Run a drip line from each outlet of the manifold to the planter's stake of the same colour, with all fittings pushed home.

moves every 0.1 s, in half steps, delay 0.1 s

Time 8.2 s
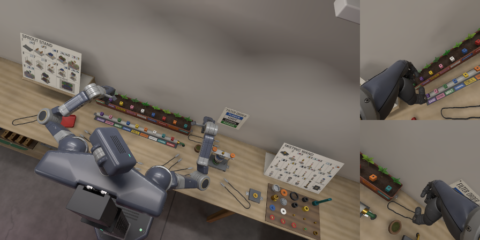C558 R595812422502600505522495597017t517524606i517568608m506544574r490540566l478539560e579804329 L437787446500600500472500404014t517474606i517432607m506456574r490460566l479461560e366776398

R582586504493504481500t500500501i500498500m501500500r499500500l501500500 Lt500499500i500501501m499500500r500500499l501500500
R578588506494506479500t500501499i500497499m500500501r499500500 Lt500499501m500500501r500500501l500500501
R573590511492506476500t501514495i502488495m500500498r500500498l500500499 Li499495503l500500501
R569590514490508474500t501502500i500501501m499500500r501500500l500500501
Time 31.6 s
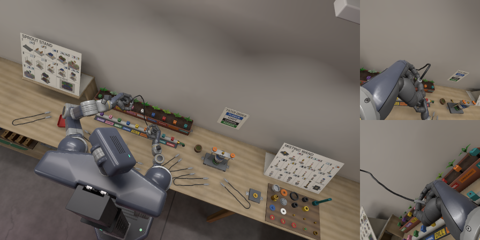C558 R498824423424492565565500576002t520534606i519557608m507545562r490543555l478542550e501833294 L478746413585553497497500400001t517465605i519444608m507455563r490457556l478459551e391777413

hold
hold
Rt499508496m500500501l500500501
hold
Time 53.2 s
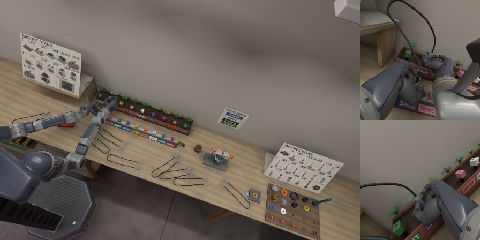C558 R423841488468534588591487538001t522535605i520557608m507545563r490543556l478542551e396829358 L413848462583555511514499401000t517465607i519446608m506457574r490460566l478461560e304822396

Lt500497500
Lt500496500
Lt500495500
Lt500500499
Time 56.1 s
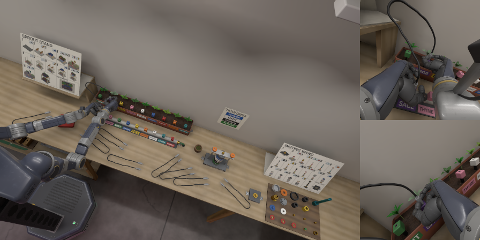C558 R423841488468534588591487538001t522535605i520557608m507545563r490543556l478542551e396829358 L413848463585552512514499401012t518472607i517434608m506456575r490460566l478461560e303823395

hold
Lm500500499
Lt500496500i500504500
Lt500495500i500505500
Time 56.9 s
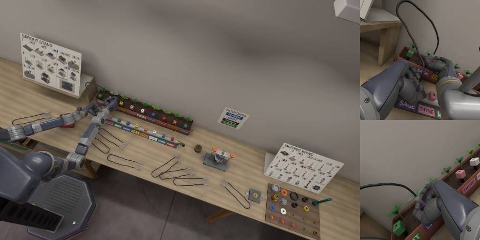C558 R423841488468534588591487538001t522535605i520557608m507545563r490543556l478542551e396829358 L411848462588546512514499401004t518467607i518439608m506457574r490460566l478461560e301825393

Lt500497500i500505500
Lt500497500i500505500
Lt500501499i500501499
Lt500498498i501503497r500500499l500500499
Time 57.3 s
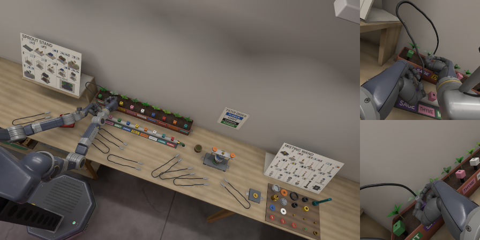C558 R423841488468534588591487538001t522535605i520557608m507545563r490543556l478542551e396829358 L411848462588546512514499401000t518465607i519444609m506457574r490460566l478461560e301825393

Lt500494496i501506495m501500497r500500497l501500497
Lt501492496i501508496
Lt501492496i502508496m500500497r500500497l501499497
Lm500500497r500500497
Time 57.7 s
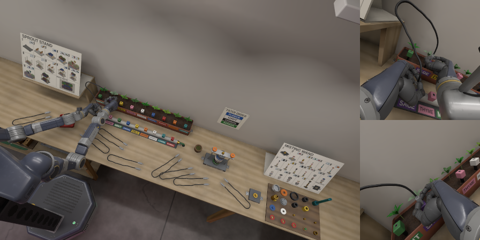C558 R423841488468534588591487538001t522535605i520557608m507545563r490543556l478542551e396829358 L411848462588546512514499401000t518463604i519447606m507457571r490460563l479461557e302825393

Li501507497m500500497l500500498
Lt501494498i500506498m500500497r500500497l500500498
Lt500497500i499503499m500500497l500500498
Lt500498500i500503499m500500497r500499497l500499498
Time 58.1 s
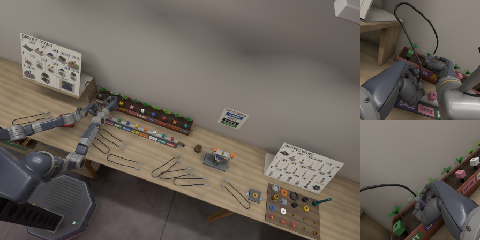C558 R423841488468534588591487538001t522535605i520557608m507545563r490543556l478542551e396829358 L411848462588546512514499401000t518462605i520448607m506456567r490460560l479460554e302825393

Lt500497499m500500497l500499498
Lt501495498i501505498m500499498
L502502500t501491496i501509495r500498499
L504504499t501487493i502512492
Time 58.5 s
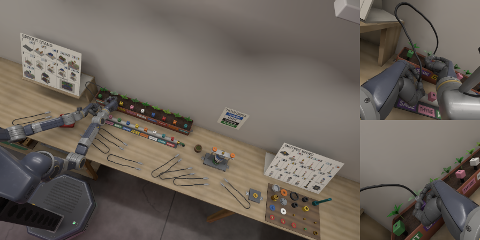C558 R423841488468534588591487538001t522535605i520557608m507545563r490543556l478542551e396829358 L411848462588546512514499401000t518463605i520448607m506456564r490459557l478459552e301825393

L504510499t502485492i501513491l500499499
L502518500t502484491i500514491r500499499
L500526502m500499499
L498536500
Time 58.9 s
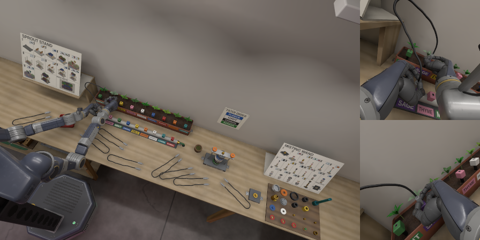C558 R423841488468534588591487538001t522535605i520557608m507545563r490543556l478542551e396829358 L412849463588545512514500401000t518462604i520449606m506455563r490457556l478458551e303825393

L496544499
L494550499
L494550497
hold
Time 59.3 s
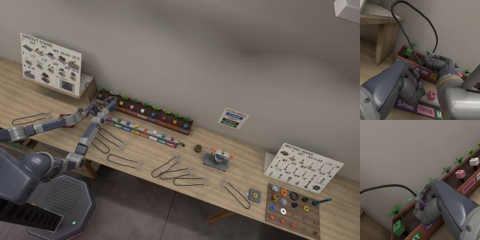C558 R423841488468534588591487538001t522536605i520558608m507545563r490543556l478542551e396829358 L413850463589545512513501401000t518462603i520449605m506455563r490457556l478458551e304825392

hold
hold
hold
R499508496498500500500 L494518499498498502500
R499492496500500500500 L498498500500500500500
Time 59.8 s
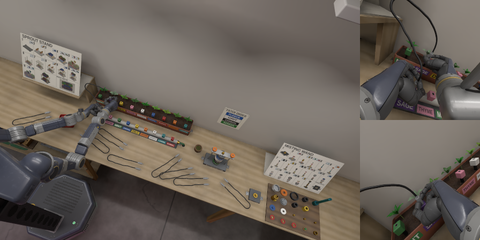C558 R423841488468534588591487538001t522536605i520558608m507545563r490543556l478542551e396829358 L413850463589545512513501401000t518462603i520449605m506455563r490457556l478458551e304825392

R498492498 L498494500
R497492495
hold
hold
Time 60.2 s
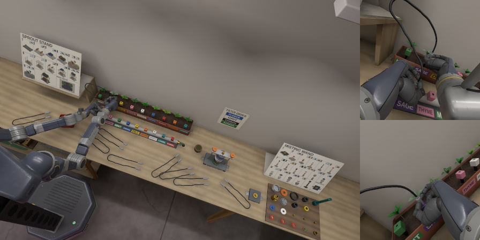C558 R423840488468535588591487538001t521535605i519557608m507545563r490543556l478542551e397830357 L413850463588546512513500401000t518462604i519449606m506455563r490457556l478458551e303826392

hold
R498496498t500508496i501490495 L498500500t502486493i503512492m500501501
R498498498500500500500t500501500i500499500 L498502500500500500500t501494498i501503497m500500502r500502503l501502502
Rt500499500i500501500 Lt500505503i499491501m500500506r500502507l501502506
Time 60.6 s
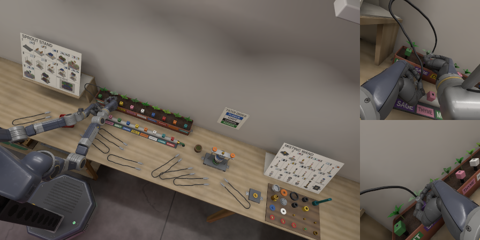C558 R423840488468534588591487538002t520535605i519558609m507545563r490543556l478542551e396830357 L413850463588545512513501401000t518462604i519448606m507455563r490457556l478458551e303826392

R498500498t500497500i500502499 Lt500510503i498486502m500501506r500502508l501502507
R499500496t500496501i500503499 L496502501t500512503i498486502m500501505
R501498492t499493500i499507499m500499502r500499502l500499501 L492498499t499509501i499493501m500500505r500501503l500501503
R505496483t498496500i499507499m500499506l500499504 L483494495t500502499m500500505r500500502
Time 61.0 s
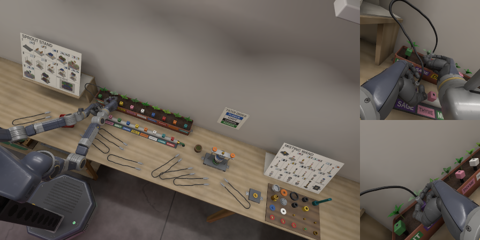C558 R423840487468534588591487538009t520530606i519563608m507545564r490542557l478541551e397830356 L413850463588545512513500401014t518473608i517433608m507456571r490460565l479461559e303826392

R507492473i499504500m500498507r500498506l500499503 L475492494t500499499i500501500l500500501
R504488468t498500500i499500500m500500506r500499504l501499505 L470490495500500500500
R498486463498500498500m500500505e516510468 L467490494e469506501
R491482450494498489500i500499500r500500502l500500503 L448486493
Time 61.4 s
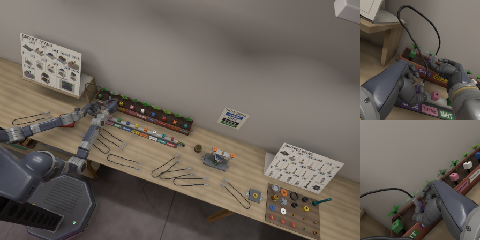C558 R424838481468535588591487538012t518528606i517566608m507543572r490541562l478540557e400832349 L407848462588546512513500401012t518473607i517434608m507456574r490459566l478461560e297828391

R479480435487494479500r500500502l500500502 L428482491498500502500
R465482433481490468500r500500502 L413480489494498501500
R456488439477486459500r500500502 L405482487491498503500
R448494448473484455500m500500501r500500502l501500501 L403484487489496504500e441512463
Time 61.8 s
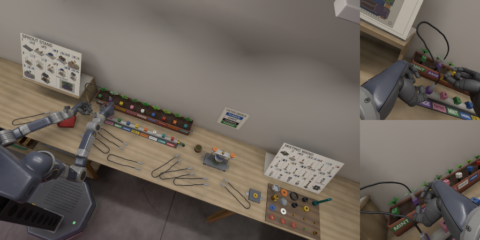C558 R419836468472550582586475545012t517528606i517566608m507543574r490541564l478540558e400835340 L391845460588547512515497401012t518473607i517434608m507456574r490459566l478461560e287831386

R441498453474484453500 L403484487487496504500
R433500456476484453500l500499501 L401486487485496503500
R424504456480484454500r500499501 L399484484485498505500
R418508461481484456500 L397482484487498506500
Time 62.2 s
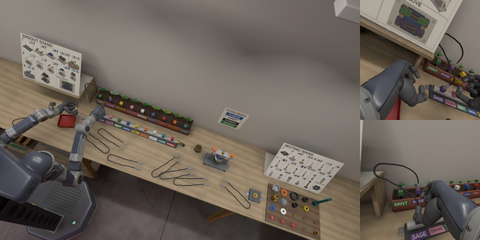C558 R406836457485573567567458561012t517528606i517566608m507543574r490541566l479539560e397836333 L369842458586550510518488402012t518473607i517434608m507456574r490459566l478461560e276834376

R411510466481484456500 L397482484489498506500e490510443
R404512469481482458500 L398480482491500505500e499508447
R397516474483480460500 L396478480491502505500
R392518479483480460500 L396474478493502505500
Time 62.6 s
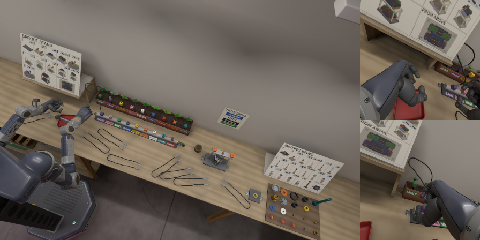C558 R386839450503584555543449575012t517528606i517566608m507543574r490540566l478539560e393837330 L347837454584554506519481404012t518473607i517434608m507456574r490459566l478461560e274836362

R389520484483480460500 L398472478495502505500
R388522490484478465500e511488565 L401468476495504503500
R385524494484478467500 L403464475497506504500
R387526498482478466500 L405458473499510504500
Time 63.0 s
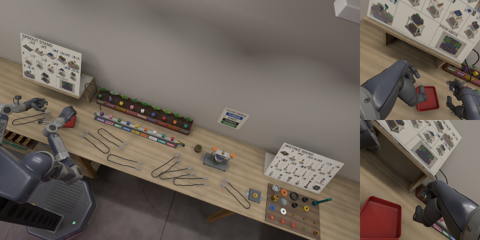C558 R359845446522587545512452587012t517528606i517566608m507543574r490540566l478539560e395835343 L322829448583556503518478404012t518473607i517434608m507456574r490459566l478461560e278837355

R386526500481478468500 L410454470502512502500
R389526505481476470500 L416450469506514499500
R393528508479476470500 L422448470511516498500e449490511
R401530511477476471500 L426446471513518498500e443486510
